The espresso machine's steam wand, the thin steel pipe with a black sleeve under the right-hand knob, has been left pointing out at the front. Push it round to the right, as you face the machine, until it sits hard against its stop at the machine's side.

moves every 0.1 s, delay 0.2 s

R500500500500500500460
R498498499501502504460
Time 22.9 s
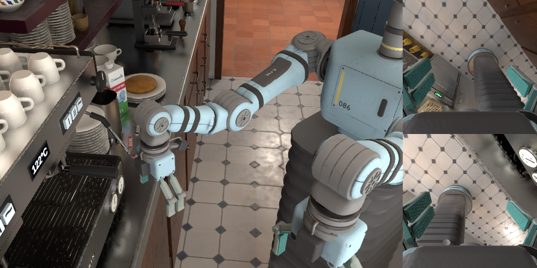C537 R476674416500600500436500577120e519635453 L543634335500600500436500577120e588596371

R494495499502505510460
R491493501502507515460
R489491503501507518460
R487488505498506519460
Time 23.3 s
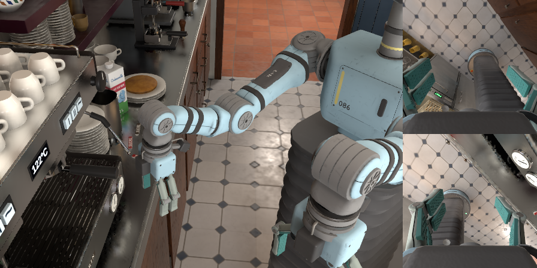C537 R473672416488599502441491581067e522639451 L543635335500600500436500577120e588596371

R486486509495506519460
R487484514492505518465
R488482518491505517500
R488480520490505516500 L500499501
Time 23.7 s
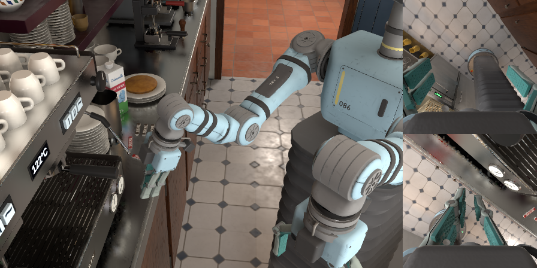C537 R468667419463593497452483586000e526649453 L543635335500600500436500577120e588596371

R487479521490504515500
R487478521489504516500
R488478521489504516500
R489478521489504515500
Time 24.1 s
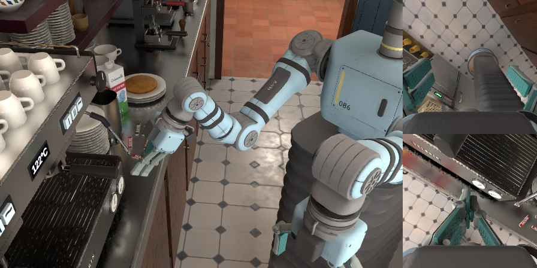C537 R463658428443581486460487591000e526657460 L543634335500600500436500577120e588596371

R489479520490503515500
R489480519490503514500
R490482517491502513500
R492484514492502512500
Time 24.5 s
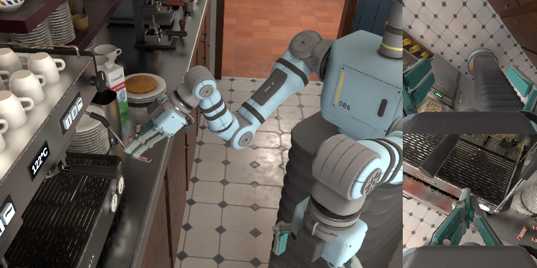C537 R459649436426564478467494594000e524663470 L543634335500600500436500577120e588596371

R494487511492502510500
R497491507495501507500
hold
hold
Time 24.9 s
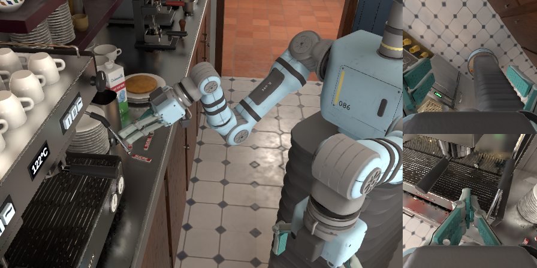C537 R456644440418551473469500595000e524666479 L543634335500600500436500577120e588596371

hold
R493501499499499500500
R485502499499497500500
R476502502
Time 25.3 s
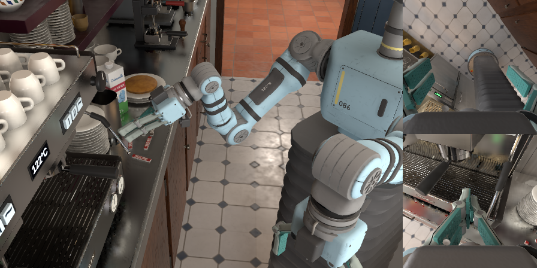C537 R454644440418550472468500595000e523666480 L543634335500600500436500577120e588596371

R473502507
R474501513
R479501517
R487500519500498501500
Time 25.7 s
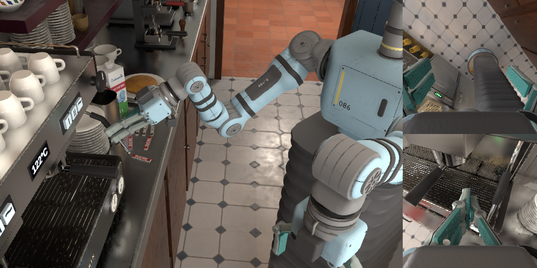C537 R445645442419550471467500594000e518663486 L543634335500600500436500577120e588596371

R494499521500495501500
R498499521500492500500
R498499522500491500500
R495500523500490500500
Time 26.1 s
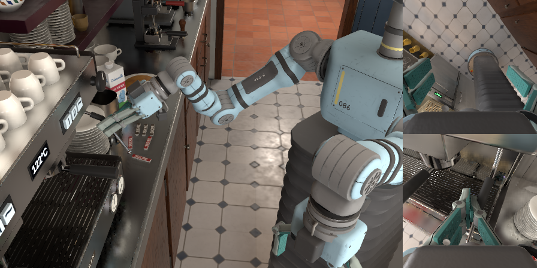C537 R442645449420550466461500592000e515660500 L544635335500600500436500577120e588596371

R492500524500489501500 L499499503
R489501523500489500500
R487501520500491500500
R487501516501493500500
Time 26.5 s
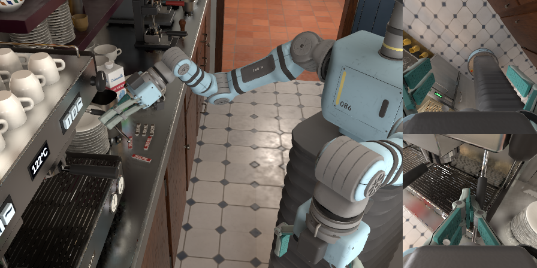C537 R440645457426550454447501585000e514654518 L544634335500600500436500577120e588596371

R487501512501495500500
R489500509 L498500500
R491500507
R493500505500501501500
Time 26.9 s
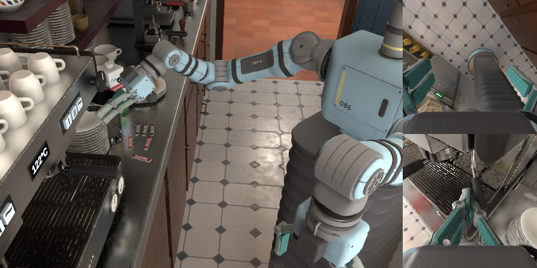C537 R437645462431550448440501580000e514649524 L544634335500600500436500577120e587596371

L497500502
hold
hold
R498501501
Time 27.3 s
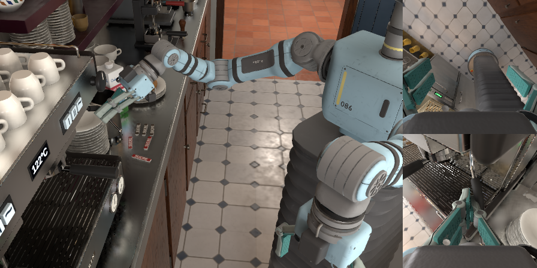C537 R436645462431550448440500580000e514649525 L544635334500600500436500577120e587596371

R503500497
R511500492
R520499488
R527498486
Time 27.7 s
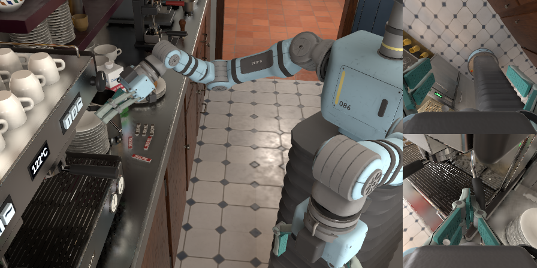C537 R439645460430550449441500581000e514650524 L543634335500600500436500577120e587596371

R531497485500500500540
R534498486500500499540 L501500499
R532498490500499499540
R529499493500499499540
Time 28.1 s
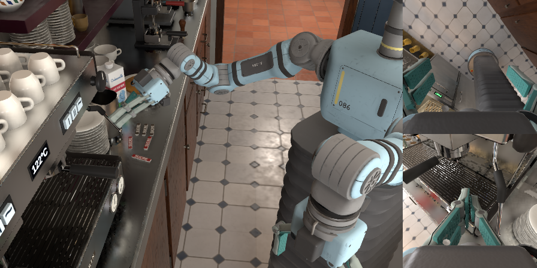C537 R450644455429549449442500581015e516653524 L544635335500600500436500577120e587596371

R525500496500499500540 L499499501
R520500497500499500540
R515500498500499499540
R508499498500500499534
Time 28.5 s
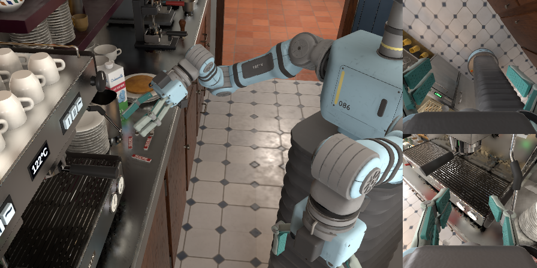C537 R460644453429549449441500581086e517655525 L543634335500600500436500577120e588595372

hold
hold
L500500500
hold
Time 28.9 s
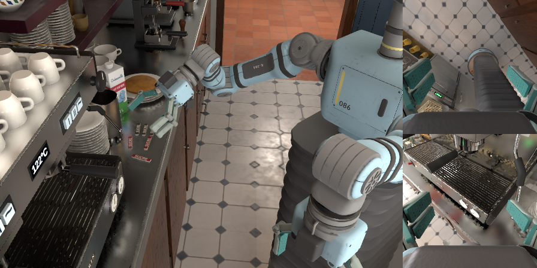C537 R462644453430550449441500581120e517655524 L543634335500600500436500577120e588595372

hold
R501500500
hold
hold
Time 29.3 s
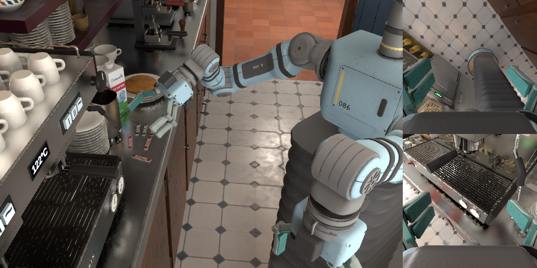C537 R462644453430550449441500581120e517655525 L543634335500600500436500577120e588595372

hold
hold
hold
hold
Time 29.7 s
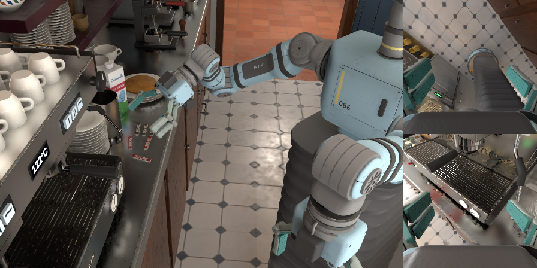C537 R462644453430550449441500581120e517655525 L543634335500600500436500577120e588595372

hold
hold
hold
hold
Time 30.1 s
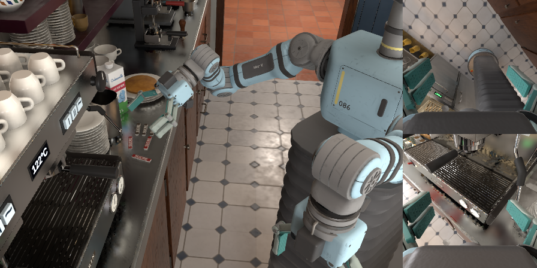C537 R462644453430550449441500581120e517655525 L543634335500600500436500577120e588595372

done
